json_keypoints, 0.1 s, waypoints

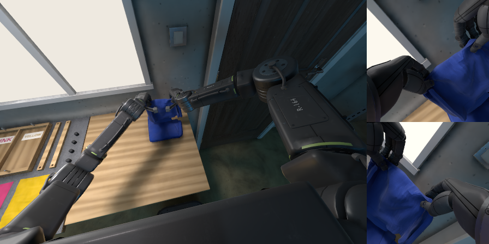R 641 -60 234, 34 10 -94, 92 15 35, 1, tips 18 37 102, 18 52 106, 4 49 105, -11 44 102, -23 46 92. L 641 63 235, 34 -14 -93, -93 10 -36, 0, tips 15 -38 102, 17 -52 106, 3 -49 106, -11 -43 101, -23 -44 92. Base. Head -11 54. Camera 127 -14 748, 57 -12 -81, -20 -98 0
{"right": {"points": [600.4, -72.0, 346.8, 631.5, -61.7, 230.8, 650.5, -58.5, 238.1], "thumb": [18.3, 37.4, 102.0], "index": [18.4, 52.4, 105.9], "middle": [4.5, 48.9, 105.0], "ring": [-10.9, 44.0, 101.8], "little": [-23.1, 45.7, 91.7]}, "left": {"points": [600.0, 79.5, 346.5, 631.8, 63.6, 231.4, 650.7, 61.5, 238.7], "thumb": [14.6, -37.7, 102.3], "index": [16.7, -52.2, 106.1], "middle": [3.5, -49.2, 105.8], "ring": [-10.5, -43.4, 100.5], "little": [-23.0, -43.9, 92.1]}, "base": [0.0, 0.0, 0.000], "head": [-0.199, 0.942]}

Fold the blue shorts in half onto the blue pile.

{"right": {"points": [601.1, -72.8, 346.2, 632.3, -62.4, 230.4, 651.0, -59.3, 237.5], "thumb": [18.5, 68.4, 80.3], "index": [16.2, 28.4, 94.6], "middle": [3.5, 38.9, 99.5], "ring": [-10.7, 44.7, 102.3], "little": [-23.0, 46.1, 91.8]}, "left": {"points": [600.8, 78.7, 345.9, 632.7, 63.1, 230.9, 651.3, 61.0, 238.1], "thumb": [18.7, -69.4, 81.0], "index": [16.5, -26.5, 93.8], "middle": [3.9, -36.4, 99.5], "ring": [-9.9, -42.3, 100.5], "little": [-22.8, -44.8, 92.1]}, "base": [0.3, -0.5, 0.000], "head": [-0.203, 0.942]}
